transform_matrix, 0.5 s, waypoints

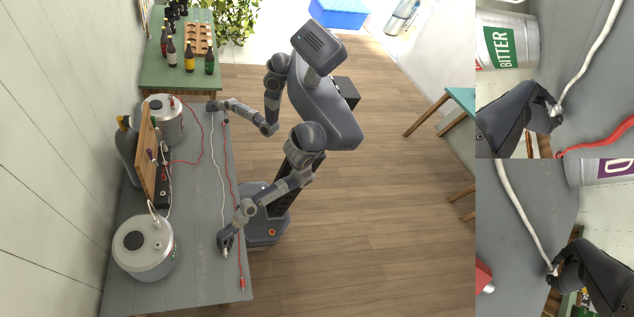R 345 -542 761, -3 -69 -72, 100 1 -6, 5, tips 15 32 124, 17 60 125, 7 44 71, -9 40 63, -21 40 57. L 330 407 761, -6 69 -72, -100 -2 6, 4, tips 16 -35 124, 16 -63 125, 6 -44 71, -10 -40 62, -21 -39 56. Base. Camera 458 699 1913, -17 -57 -80, -98 12 13
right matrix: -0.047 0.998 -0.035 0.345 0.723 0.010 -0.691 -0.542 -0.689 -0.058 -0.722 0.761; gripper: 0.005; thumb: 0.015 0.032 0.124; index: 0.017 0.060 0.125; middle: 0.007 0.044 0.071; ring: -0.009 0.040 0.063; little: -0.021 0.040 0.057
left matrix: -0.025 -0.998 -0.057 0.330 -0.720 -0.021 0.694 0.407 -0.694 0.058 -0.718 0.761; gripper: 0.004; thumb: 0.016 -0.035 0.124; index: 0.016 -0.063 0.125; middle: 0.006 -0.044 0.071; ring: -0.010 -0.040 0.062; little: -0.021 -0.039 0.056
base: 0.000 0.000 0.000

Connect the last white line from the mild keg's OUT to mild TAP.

right matrix: 0.155 0.988 -0.001 0.366 0.851 -0.134 -0.508 -0.518 -0.502 0.077 -0.861 0.835; gripper: 0.000; thumb: 0.017 0.050 0.118; index: 0.018 0.044 0.119; middle: 0.007 0.044 0.065; ring: -0.010 0.041 0.058; little: -0.021 0.041 0.053
left matrix: 0.198 -0.980 -0.016 0.356 -0.841 -0.178 0.511 0.370 -0.504 -0.087 -0.859 0.817; gripper: 0.000; thumb: 0.017 -0.050 0.119; index: 0.018 -0.046 0.120; middle: 0.007 -0.044 0.065; ring: -0.010 -0.040 0.058; little: -0.021 -0.040 0.053
